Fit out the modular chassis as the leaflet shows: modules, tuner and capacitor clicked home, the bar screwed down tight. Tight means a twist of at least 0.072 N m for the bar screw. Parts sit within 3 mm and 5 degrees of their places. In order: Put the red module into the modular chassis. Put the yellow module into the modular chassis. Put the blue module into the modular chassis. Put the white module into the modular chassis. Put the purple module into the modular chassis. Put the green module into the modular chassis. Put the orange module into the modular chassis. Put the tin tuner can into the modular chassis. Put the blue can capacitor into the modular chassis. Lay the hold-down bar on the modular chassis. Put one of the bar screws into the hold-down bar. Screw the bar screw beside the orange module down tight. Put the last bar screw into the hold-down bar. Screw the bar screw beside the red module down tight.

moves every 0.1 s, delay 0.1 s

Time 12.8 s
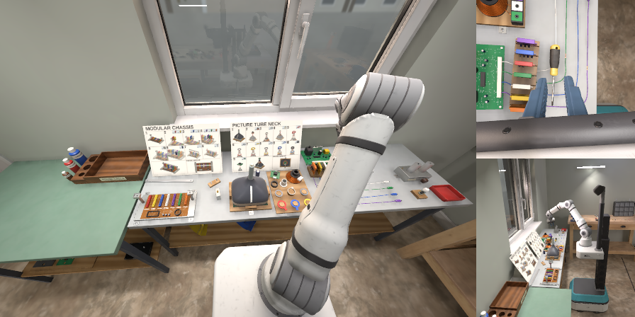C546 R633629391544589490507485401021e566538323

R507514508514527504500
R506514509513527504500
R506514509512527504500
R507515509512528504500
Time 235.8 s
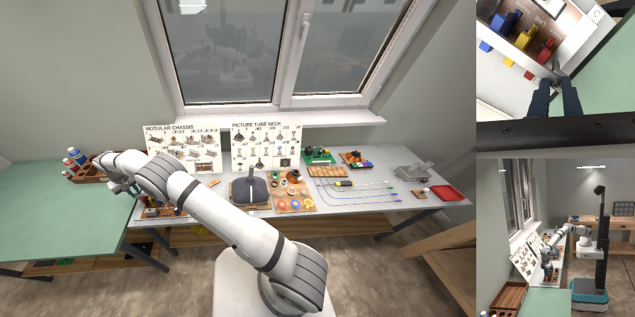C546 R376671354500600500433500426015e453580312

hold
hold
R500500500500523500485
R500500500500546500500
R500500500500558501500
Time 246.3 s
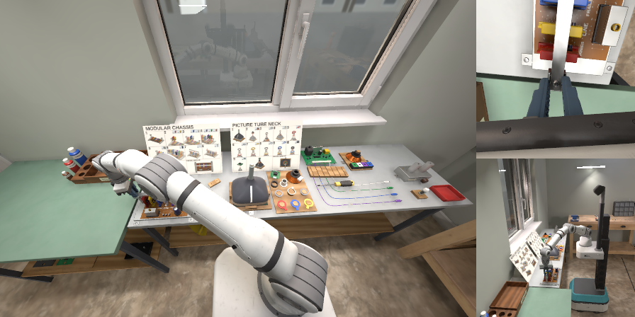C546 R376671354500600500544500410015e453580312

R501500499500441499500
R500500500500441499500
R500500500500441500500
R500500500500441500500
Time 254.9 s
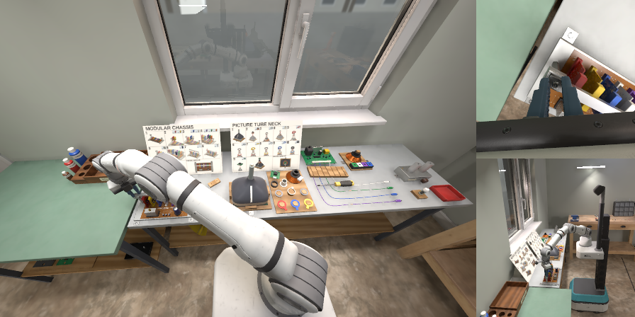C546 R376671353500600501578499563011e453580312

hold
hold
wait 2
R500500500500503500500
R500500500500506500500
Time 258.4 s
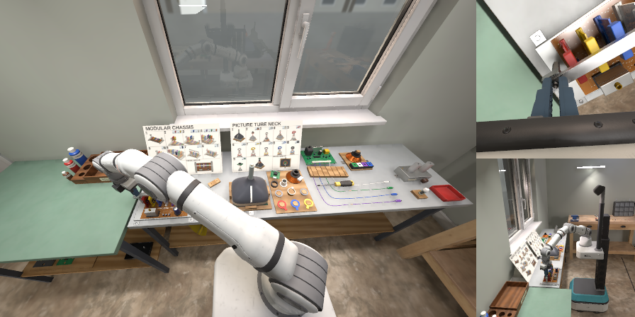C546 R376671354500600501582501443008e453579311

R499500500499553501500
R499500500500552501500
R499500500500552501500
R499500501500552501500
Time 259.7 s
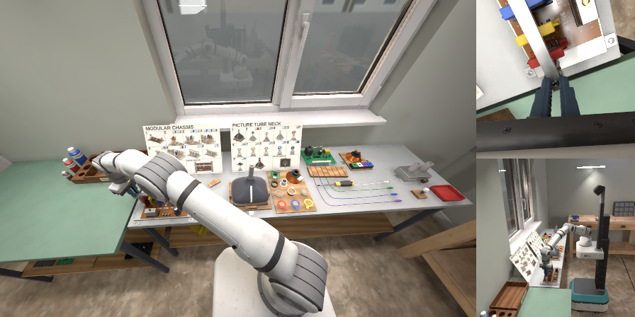C546 R376671354500600501476501403019e453579311

R500500500
hold
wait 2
R501488500500500500540
R501475499500499500540
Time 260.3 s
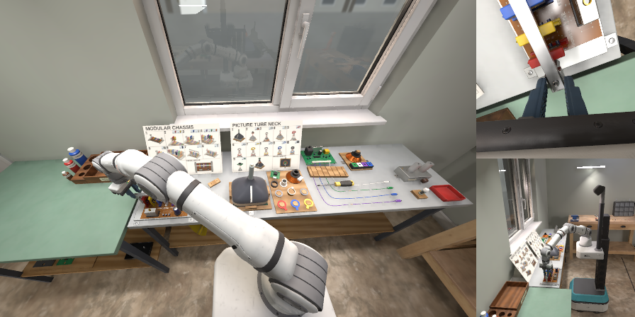C546 R376670353500600501476501403022e453579311

R500465496501491503540
R499466491502482505536
R499470486504476506500
R500477483505474506500
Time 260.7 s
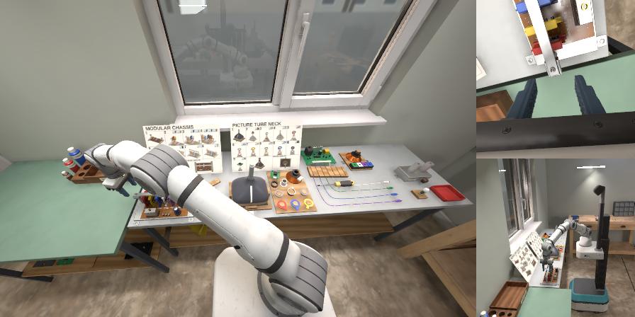C546 R376657351494600503497503400057e457567308

R500482482505473506500
R499484482506473506500
R499485483507473506500
R500485482507474506500
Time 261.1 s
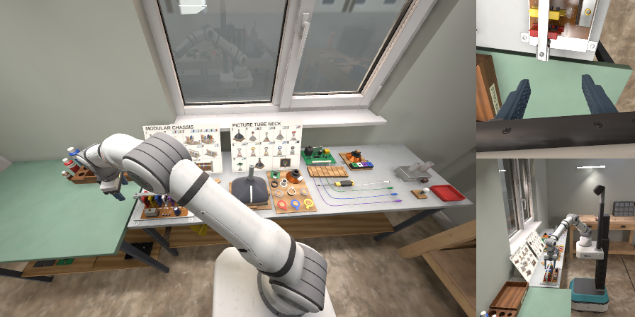C546 R375650343483598507534513407066e463555302

R500484482508474506500
R500484482509474505500
R499483481510475504500
R500483480509476504500
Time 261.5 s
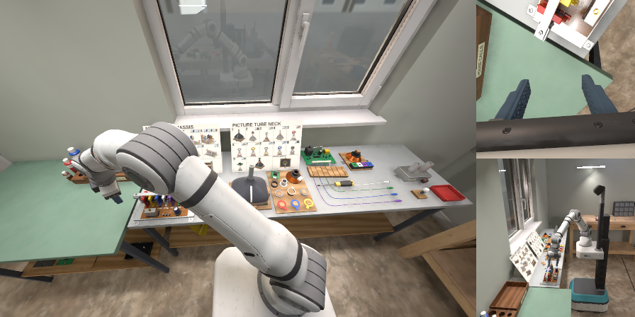C546 R375644336472595511563527427066e469546296

R500484481508481504500
R501486484506487503500
R500492491503493501500
R500497497
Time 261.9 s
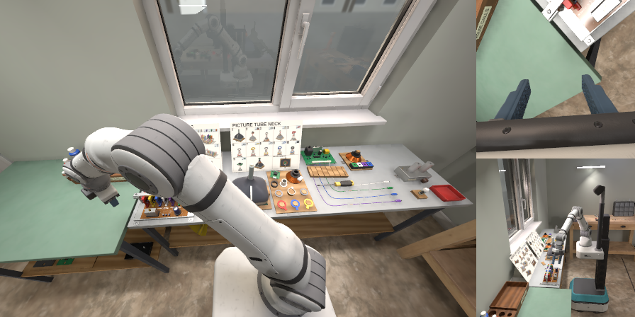C546 R375638330466593513575536445066e473541292

hold
hold
hold
hold
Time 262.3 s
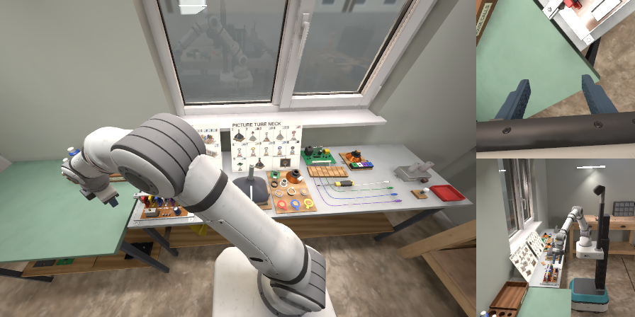C546 R375638329466593513576535445066e473541292

hold
hold
hold
hold
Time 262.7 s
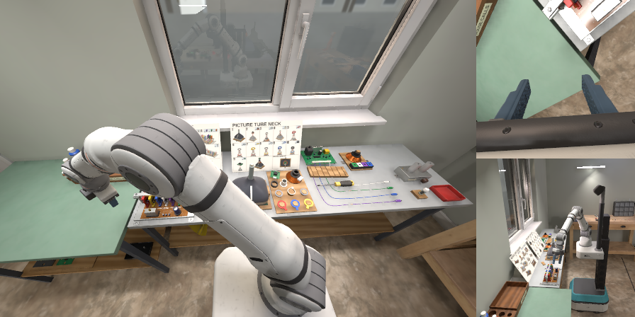C546 R375638330466593513575535445066e473541292

hold
hold
hold
hold
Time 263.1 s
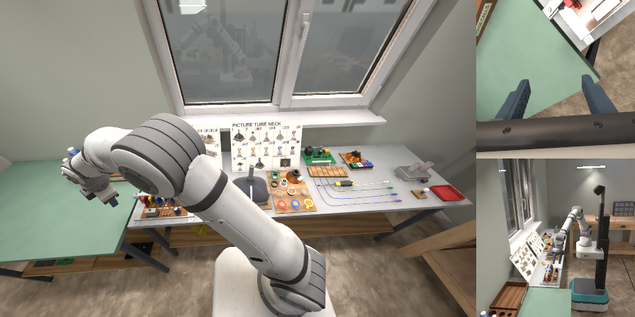C546 R375638330466593513575535445066e473541292

done
